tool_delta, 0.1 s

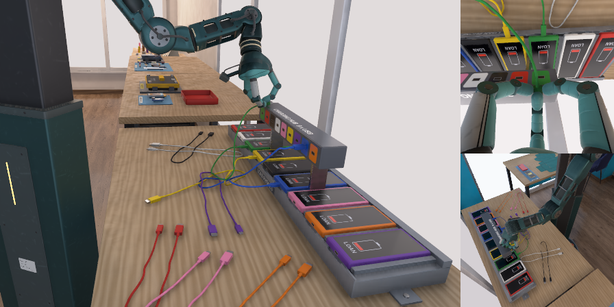R 114 235 1019, 35 93 8, 29 -19 94, 8, tips 0 -16 137, 16 9 137, -2 1 131. Base. Camera 412, 2 36 93, 100 -4 0

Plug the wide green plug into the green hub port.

R503499507498497500492t500505497i492498495m498501503 B500500500
